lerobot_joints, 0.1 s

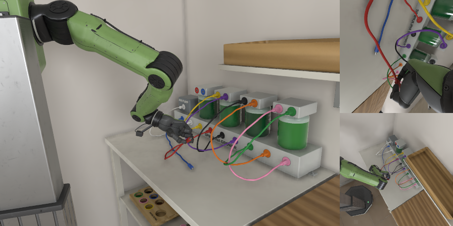R joints -48 54 112 -109 51, 43 -536 139, -86 -39 -32, 48 -83 -29, 1, tips 20 36 105, 18 59 108, 7 46 63, -10 43 56. Torso joints 890. Base. Camera -797 -334 508, 95 -16 -28, -18 -98 -6
{"j1.pos": -48.2, "j2.pos": 54.1, "j3.pos": 112.3, "j4.pos": -109.1, "j5.pos": 50.6, "grip.pos": 1, "thumb_x.pos": 19.9, "thumb_y.pos": 36.3, "thumb_z.pos": 104.9, "index_x.pos": 18.3, "index_y.pos": 58.5, "index_z.pos": 107.5, "middle_x.pos": 6.6, "middle_y.pos": 45.7, "middle_z.pos": 62.6, "ring_x.pos": -10.3, "ring_y.pos": 43.1, "ring_z.pos": 55.8, "t1.pos": 890.2, "forward.pos": 0.0, "left.pos": 0.0, "turn_left.pos": 0.0}

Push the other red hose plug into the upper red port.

{"j1.pos": -39.8, "j2.pos": 52.1, "j3.pos": 113.6, "j4.pos": -111.4, "j5.pos": 33.5, "grip.pos": 0, "thumb_x.pos": 19.9, "thumb_y.pos": 48.3, "thumb_z.pos": 98.9, "index_x.pos": 21.3, "index_y.pos": 44.6, "index_z.pos": 99.5, "middle_x.pos": 6.6, "middle_y.pos": 45.7, "middle_z.pos": 60.6, "ring_x.pos": -10.3, "ring_y.pos": 44.1, "ring_z.pos": 53.8, "t1.pos": 890.3, "forward.pos": 0.0, "left.pos": 0.0, "turn_left.pos": 0.0}
